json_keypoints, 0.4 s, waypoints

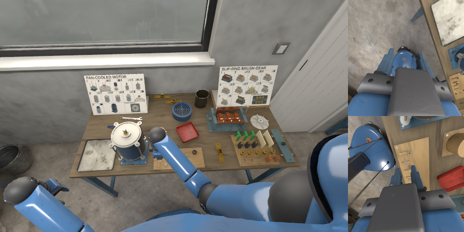R 452 -12 149, 3 3 -100, 98 -20 2, 26. L 333 443 224, 13 12 -98, 67 -75 0, 58. Base. Head -13 53. Camera 104 -15 953, 59 -13 -80, -22 -98 0
{"right": {"points": [448.1, -14.7, 268.9, 429.3, -6.9, 148.5, 473.9, -16.2, 149.5]}, "left": {"points": [318.0, 428.7, 341.7, 358.9, 413.9, 223.4, 307.3, 471.7, 223.7]}, "base": [0.0, 0.0, 0.000], "head": [-0.220, 0.921]}

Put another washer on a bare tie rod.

{"right": {"points": [443.5, -40.9, 180.7, 420.7, -40.5, 60.7, 466.2, -40.2, 60.7]}, "left": {"points": [317.5, 428.1, 342.1, 358.4, 413.3, 223.7, 306.9, 471.2, 224.0]}, "head": [-0.218, 0.920]}
